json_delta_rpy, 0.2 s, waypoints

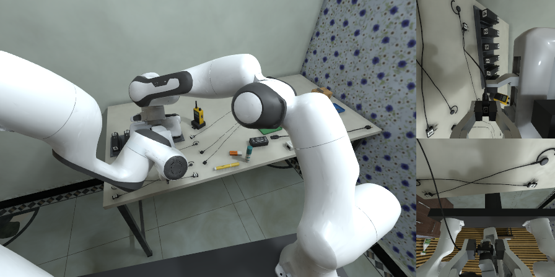R 524 80 170, -59 0 -81, 0 -100 0, 26. L 494 79 177, 80 25 -54, 56 1 83, 8. Camera -83 -15 760, 72 -13 -68, -18 -98 0

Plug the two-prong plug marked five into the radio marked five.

{"right": {"position": {"x": 0.5, "y": -0.3, "z": 0.1}, "rotation": {"roll": 0.1, "pitch": -0.3, "yaw": -0.1}, "grip": 0.42}, "left": {"position": {"x": 0.4, "y": 0.0, "z": -0.3}, "rotation": {"roll": 0.4, "pitch": -0.1, "yaw": 0.0}, "grip": 0.00}}
